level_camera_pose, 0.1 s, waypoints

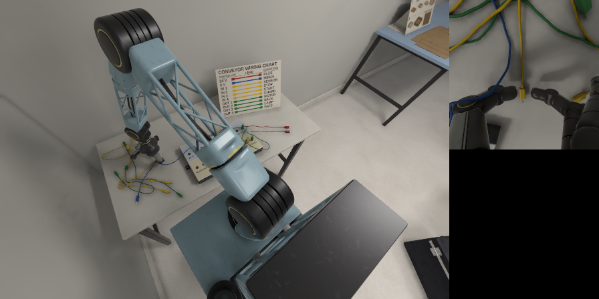R -394 943 538, -3 100 2, -75 -3 66, 23, tips 0 -24 158, 30 124 157, 0 22 160, -30 122 159. Base. Head -37 58. Camera 969, 0 85 53, 100 0 0
R401736384497600502425497566023t500500500i500500500m500500500r500500500 B500500500 E500500

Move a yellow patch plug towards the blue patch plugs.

R401736384498600502425497566023i500500501r500503497 B500500499 E503500
